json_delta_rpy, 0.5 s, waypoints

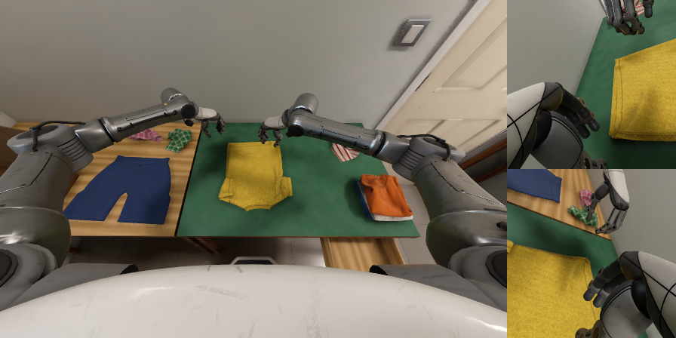R 643 -70 937, -1 -2 -100, 52 86 -2, 37, tips 14 24 134, 25 77 136, 6 77 135, -11 78 131. L 717 186 922, 0 0 -100, -57 82 0, 37, tips 14 -24 134, 25 -77 135, 6 -77 135, -11 -78 131. Base. Head 0 56. Camera 128 1 1497, 55 0 -83, 0 -100 0

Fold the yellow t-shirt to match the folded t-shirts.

{"right": {"position": {"x": -131.7, "y": 157.2, "z": -15.2}, "rotation": {"roll": -2.1, "pitch": 1.2, "yaw": 19.0}, "thumb": {"thumb_x": -0.1, "thumb_y": -0.3, "thumb_z": 0.1}, "index": {"index_x": 0.0, "index_y": -0.1, "index_z": 0.0}, "middle": {"middle_x": 0.0, "middle_y": -0.1, "middle_z": 0.0}, "ring": {"ring_x": 0.0, "ring_y": 0.6, "ring_z": 0.7}}, "left": {"position": {"x": 12.0, "y": -33.6, "z": -33.3}, "rotation": {"roll": -0.3, "pitch": -0.1, "yaw": -17.7}, "thumb": {"thumb_x": -0.1, "thumb_y": 0.4, "thumb_z": -0.2}, "index": {"index_x": 0.0, "index_y": -0.1, "index_z": 0.0}, "middle": {"middle_x": 0.3, "middle_y": 0.4, "middle_z": 0.0}, "ring": {"ring_x": 0.0, "ring_y": 0.5, "ring_z": 0.0}}, "base": {"forward": 0.2, "left": 0.0, "turn_left": 0.0}}
